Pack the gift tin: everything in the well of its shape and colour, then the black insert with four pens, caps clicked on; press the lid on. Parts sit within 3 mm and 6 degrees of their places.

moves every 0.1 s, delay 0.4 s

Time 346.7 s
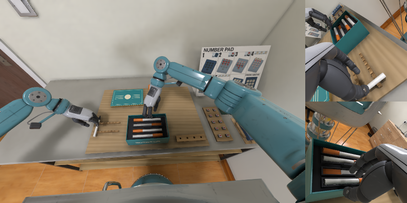C551 R502610324500600490437492422029t515524624i524568625m506570625e569564306 L428619309500600500400500493016t515475624i515431626m506457574e377570245

R499500518501519500500t500499500i500501500m500499500 Lt499500500i500501500
R498500518501519500500m500499500 Lt500499500i500503499
R498500518501519500500 Lt500495499i500506499m500500498
R499500518501519500500 Lt500499500i500499500m501500500
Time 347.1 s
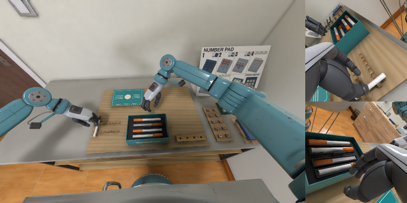C551 R501610332498600492419494442025t515527624i524566625m506568625e572564305 L428619309500600500400500493011t516472624i516435626m506456574e377570245

R499500518501519500500 Lm500500501
R499500518501519500500 Lm500500501
R498500518501518499500
R498500519501518499500
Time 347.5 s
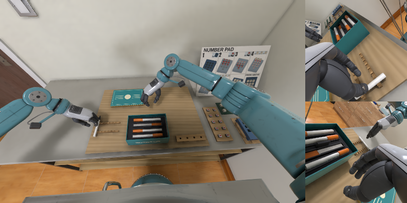C551 R501610339496600494406494467026t515526624i524567625m506567625e575564305 L428619309500600500400500493006t515470624i516440625m506456573e377570245

R498500519501519500500 Li499500500
R499500518501519500500
R499500518501519499500
R499500518501519499500
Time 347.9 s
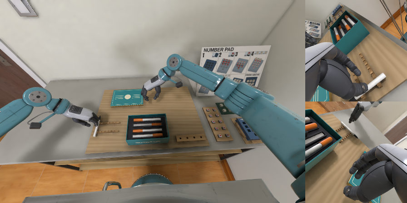C551 R500610347496600496400496494026t515526624i524567625m506567625e576564304 L428619309500600500400500493009t515471624i516436625m506456574e377570245

R498500518500519499500
R498499519501519500500
R498499519501519500500
R498500518501518499500e495493503
